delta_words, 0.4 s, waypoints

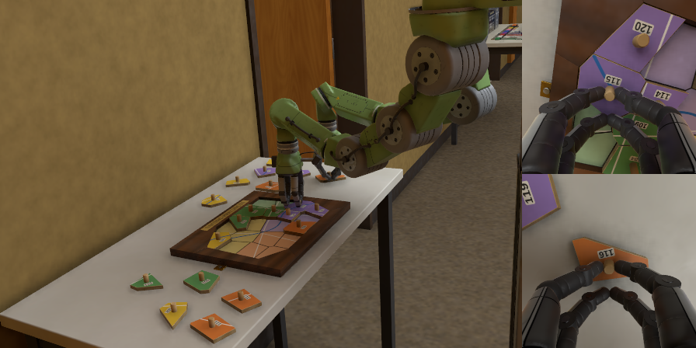R 163 632 1776, 0 100 0, 100 0 7, 11, tips 18 -13 146, 18 14 147, -18 8 147, -18 -7 147. L 31 621 1548, 0 100 0, -25 0 -97, 8, tips 18 12 146, 18 -11 146, -18 -7 146, -18 4 146. Base. Camera 657, -3 32 95, 100 10 0

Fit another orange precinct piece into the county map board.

R right 0 close 11t500508497i500489496m500491495r500509495 L right 0 open 3t500502500i500499500m500498500r500502500 B500500500
